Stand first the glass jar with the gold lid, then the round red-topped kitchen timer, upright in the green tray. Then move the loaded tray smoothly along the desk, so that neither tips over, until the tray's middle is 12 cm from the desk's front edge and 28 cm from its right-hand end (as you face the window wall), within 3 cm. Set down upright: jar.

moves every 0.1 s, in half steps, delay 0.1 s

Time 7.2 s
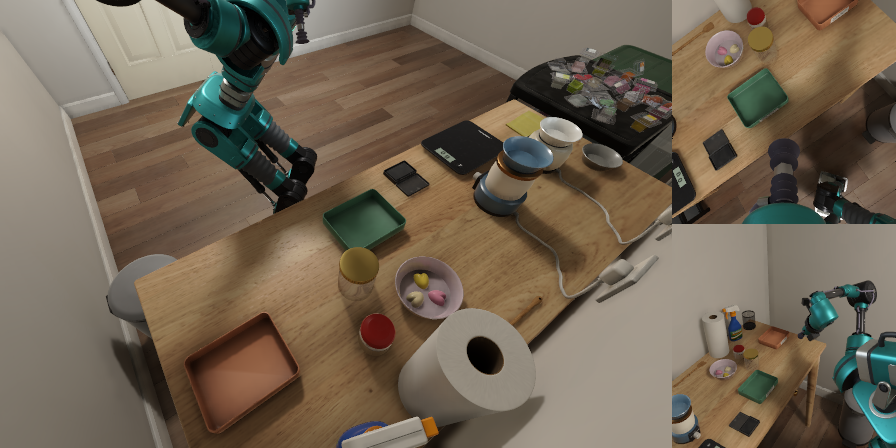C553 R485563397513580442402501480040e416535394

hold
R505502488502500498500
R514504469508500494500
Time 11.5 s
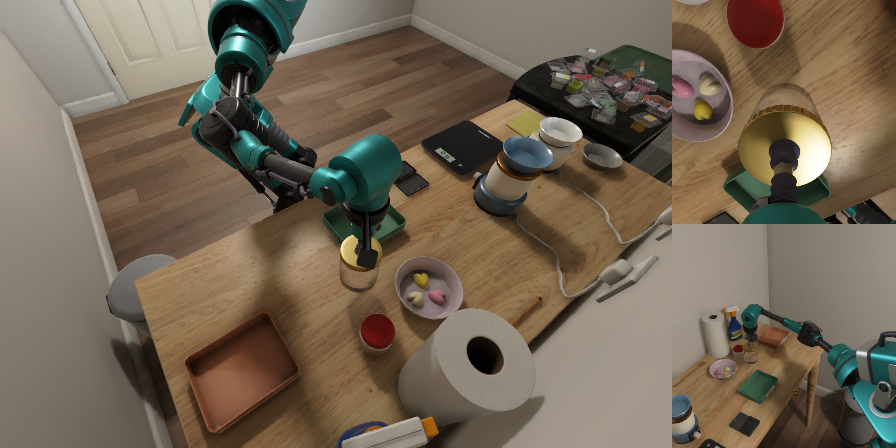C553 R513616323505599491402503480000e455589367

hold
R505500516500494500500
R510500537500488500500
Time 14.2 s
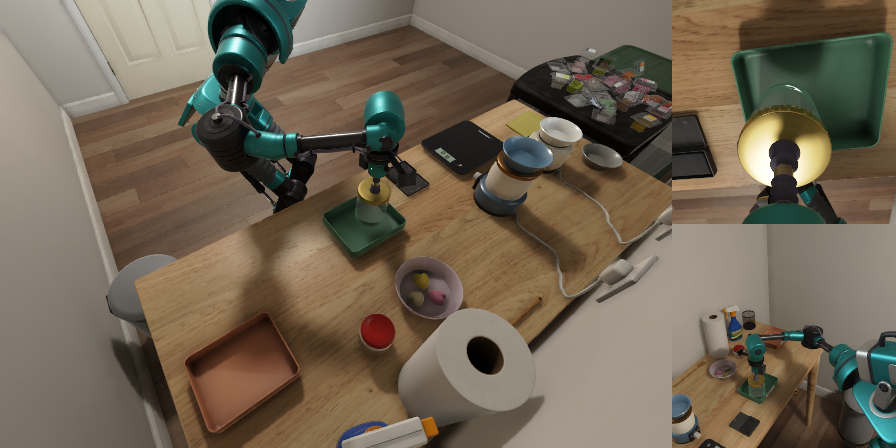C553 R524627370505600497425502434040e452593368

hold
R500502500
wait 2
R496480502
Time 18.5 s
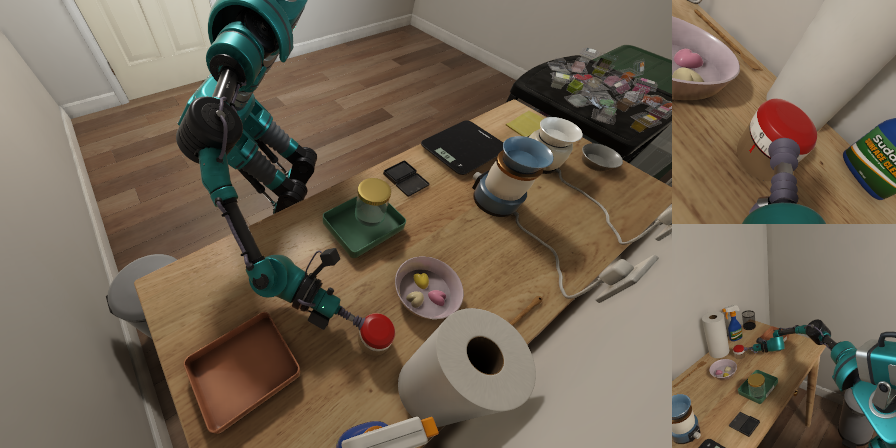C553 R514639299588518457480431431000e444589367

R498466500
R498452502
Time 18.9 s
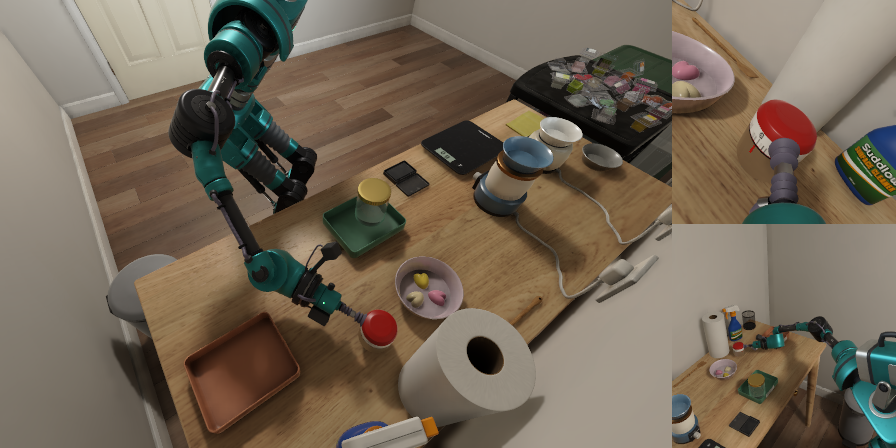C553 R514632300588518456480431431000e440583368

R498478500
hold
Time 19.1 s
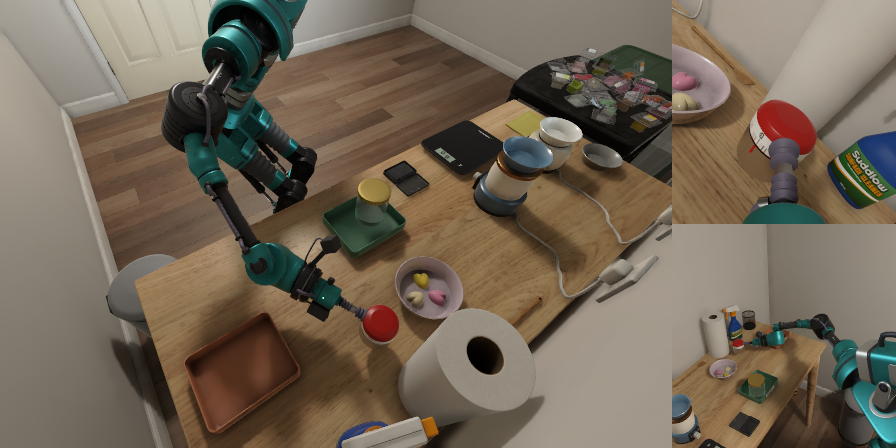C553 R514628300588518456480431431000e438582368

hold
hold
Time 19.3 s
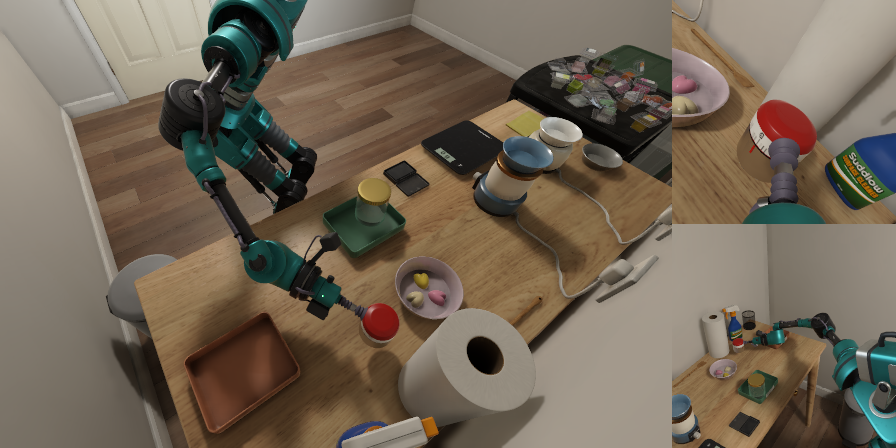C553 R514628300588518456480431431000e438582368

R499500516
R496500534
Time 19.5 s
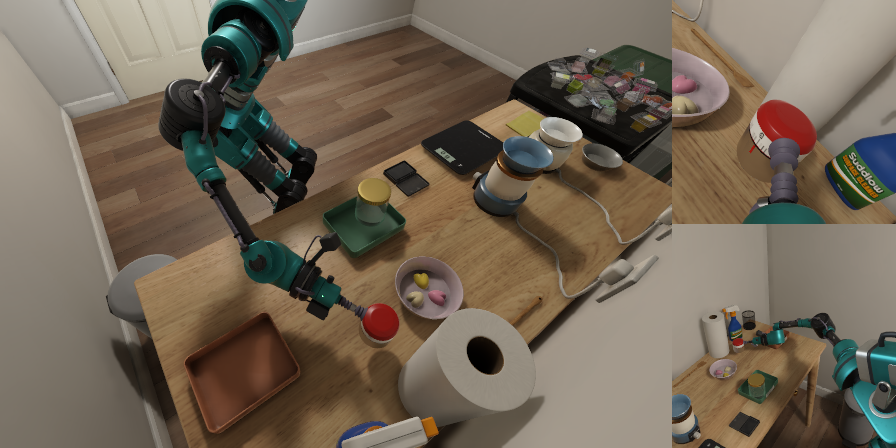C553 R514628301588518456480431431000e437581368

R495498556498498498500
R494498574498496498500
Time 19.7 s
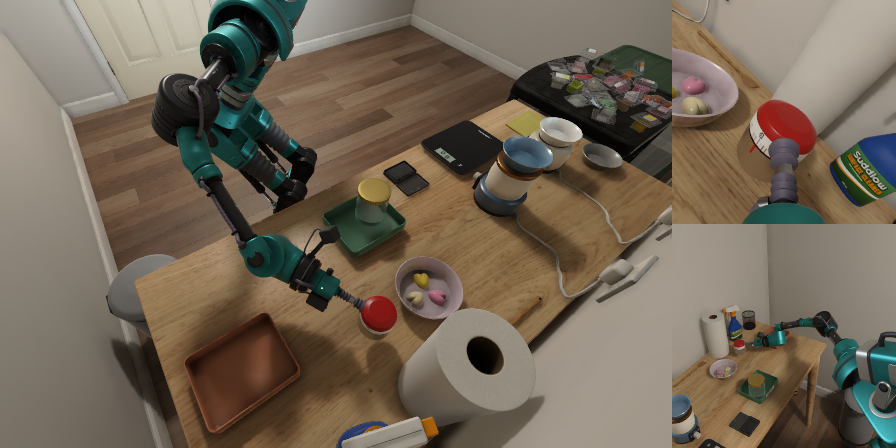C553 R513628307588517457480430431000e434578369

R491500586500496498500e455476513
R490500594500496498500e453482515
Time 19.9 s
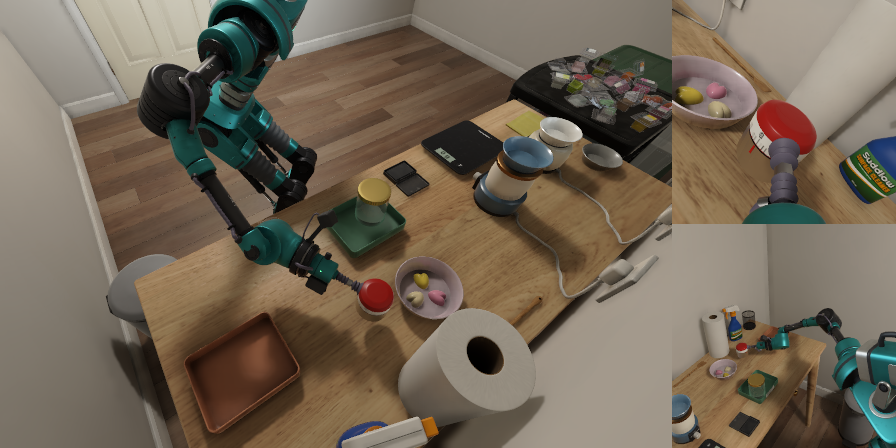C553 R512628316589517457480430431000e429575370

R490498598500496498500
R490498598498494498500
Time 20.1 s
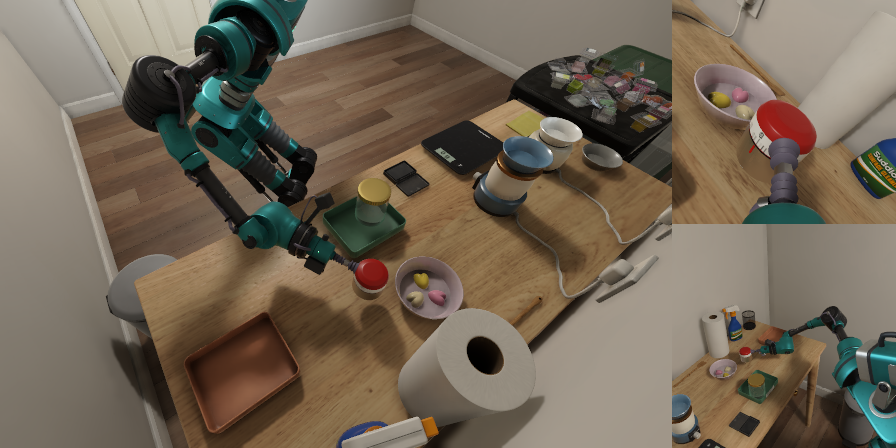C553 R511628327589517458481431431000e424573372

R492500598498494498500
R492500596
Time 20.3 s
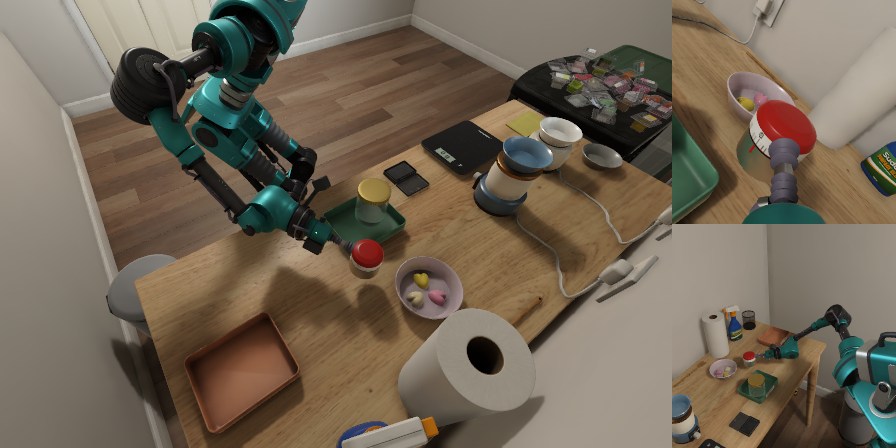C553 R510628337590517460482430431000e421571373

R493498588500496498500
R494498574500496498500
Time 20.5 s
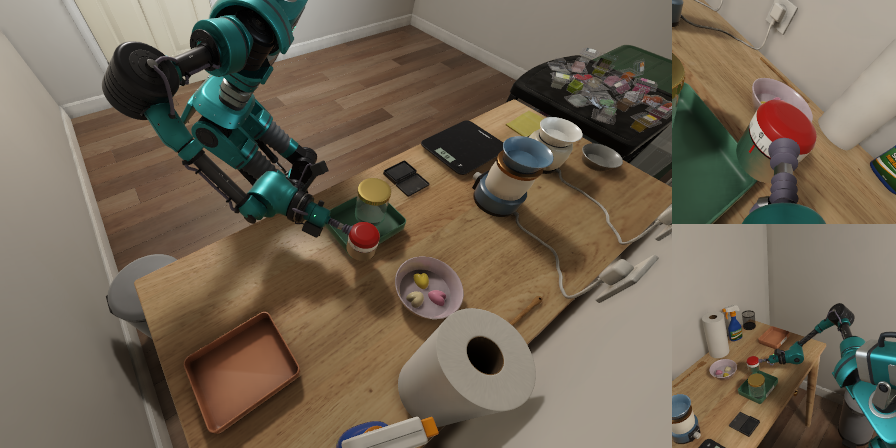C553 R509628347590516461482430430000e419570375

R497500554
R498500536
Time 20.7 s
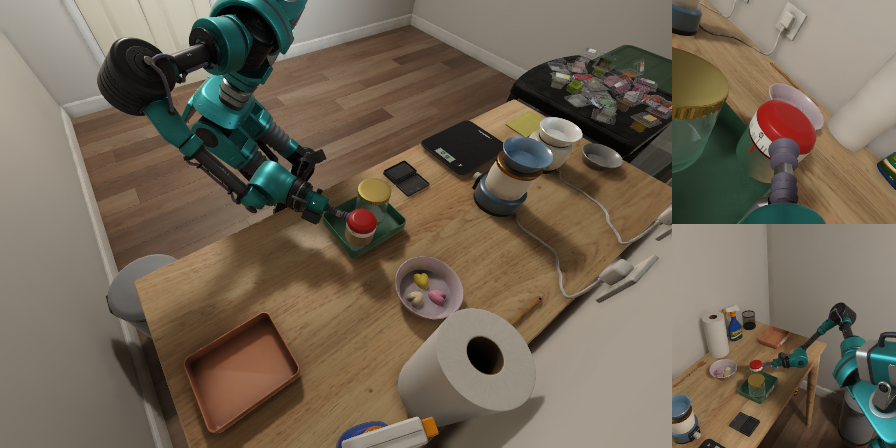C553 R508628353591516461483430430000e418569375

R499500518498498498500
R500500506
